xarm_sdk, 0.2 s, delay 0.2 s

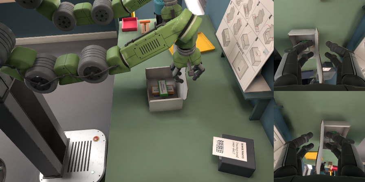R 692 -135 1058, 14 21 -97, -99 -1 -15, 33, tips 18 -24 146, 18 25 146, -18 25 146, -18 -25 147. L 690 138 1058, 14 -21 -97, 99 1 14, 34, tips 18 25 147, 18 -25 147, -18 -25 147, -18 25 147. Base. Camera 518 -753 1633, -3 70 -72, 100 -4 -8
right.set_servo_cartesian([692.0, -135.3, 1057.6, -171.3, 12.0, -87.6])
right.set_gripper_position(225)
right.move_thumb(18.1, -24.4, 146.3)
right.move_index(18.4, 25.0, 146.4)
right.move_middle(-18.4, 25.2, 146.4)
right.move_ring(-18.4, -25.0, 146.6)
left.set_servo_cartesian([690.0, 137.8, 1057.7, 171.6, 12.1, 88.6])
left.set_gripper_position(227)
left.move_thumb(18.3, 24.8, 146.7)
left.move_index(18.4, -24.9, 146.6)
left.move_middle(-18.4, -24.6, 146.9)
left.move_ring(-18.4, 24.7, 146.7)
base.move(0.0, 0.0, 0.0)

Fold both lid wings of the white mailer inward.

right.set_servo_cartesian([692.5, -135.4, 1046.1, -171.3, 12.0, -87.8])
right.set_gripper_position(165)
right.move_thumb(18.1, -20.3, 146.3)
right.move_index(18.4, 20.0, 146.4)
right.move_middle(-18.4, 21.2, 146.3)
right.move_ring(-18.4, -20.0, 146.6)
left.set_servo_cartesian([690.5, 138.0, 1046.2, 171.6, 12.0, 88.7])
left.set_gripper_position(162)
left.move_thumb(18.3, 19.9, 146.7)
left.move_index(18.4, -19.9, 146.5)
left.move_middle(-18.4, -18.6, 146.9)
left.move_ring(-18.4, 19.8, 146.7)
base.move(0.0, 0.1, 0.0)
